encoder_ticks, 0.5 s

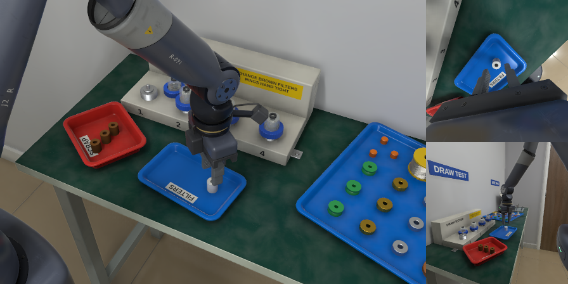R joints 21 46 94 1 39 -168, 466 -155 63, 1 0 -100, -55 -84 -1, 35. Torso joints 537. Base. Camera -19 -460 722, 60 37 -71, 53 -85 0
2288,2575,3121,2054,2492,135,35,537,0,0,2048

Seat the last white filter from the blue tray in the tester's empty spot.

2296,2583,3120,2053,2480,139,35,537,0,0,2048
